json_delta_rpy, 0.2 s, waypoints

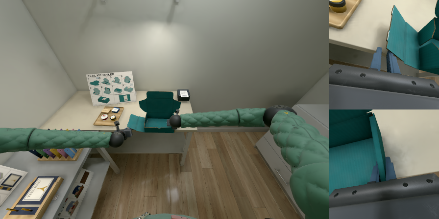R 752 -71 823, 58 0 -82, 0 -100 -1, 9. L 686 281 842, 82 -2 -58, 3 -100 7, 14. Base. Head 0 42. Camera 146 3 1542, 74 0 -68, 0 -100 0

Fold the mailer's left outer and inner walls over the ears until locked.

{"right": {"position": {"x": 0.2, "y": -0.2, "z": -1.7}, "rotation": {"roll": -0.5, "pitch": -0.5, "yaw": 0.5}, "grip": 0.04}, "left": {"position": {"x": -0.3, "y": -9.9, "z": 25.9}, "rotation": {"roll": -5.6, "pitch": -2.3, "yaw": 2.1}, "grip": 0.26}, "base": {"forward": 0.0, "left": 0.1, "turn_left": 0.0}, "head": {"pan": 0.1, "tilt": 0.0}}
